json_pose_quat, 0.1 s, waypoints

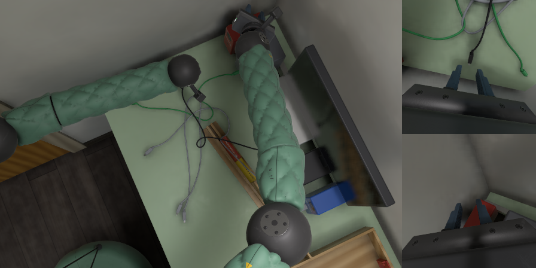R 1160 -118 986, 75 20 -63, 4 -96 -26, 33. L 922 19 862, 15 19 -97, -78 62 0, 34. Base. Camera 597 -188 2133, 15 5 -99, 43 -90 2
{"right": {"position": [1.160, -0.118, 0.986], "rotation": [0.129, -0.902, 0.033, -0.410], "gripper": 0.033}, "left": {"position": [0.922, 0.019, 0.862], "rotation": [0.108, -0.431, 0.894, 0.051], "gripper": 0.034}, "base": [0.000, 0.000, 0.000]}

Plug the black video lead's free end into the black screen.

{"right": {"position": [1.161, -0.118, 0.987], "rotation": [0.127, -0.902, 0.037, -0.412]}, "left": {"position": [0.926, 0.023, 0.823], "rotation": [0.108, -0.428, 0.896, 0.051]}, "base": [0.000, 0.000, 0.001]}
